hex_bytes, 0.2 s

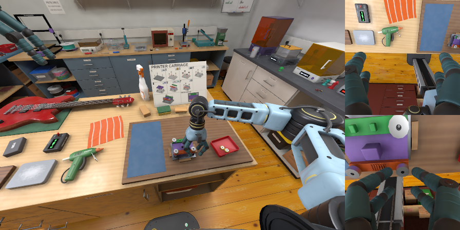R 101 491 257, 2 96 -29, 100 0 7, 29, tips 19 -23 131, 19 22 131, -19 22 131, -19 -22 131. L -372 97 282, 0 100 0, 98 0 17, 112, tips 19 66 131, 19 -66 131, -19 -66 131, -19 66 131. Base. Head -10 45. Camera 1448, 0 71 70, 100 0 0

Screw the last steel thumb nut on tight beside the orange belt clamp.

8108547F36637F52E5BDC8008008008008008008008008008008008008027FC801800800800000800800800800800800800800800800800800800800800800800
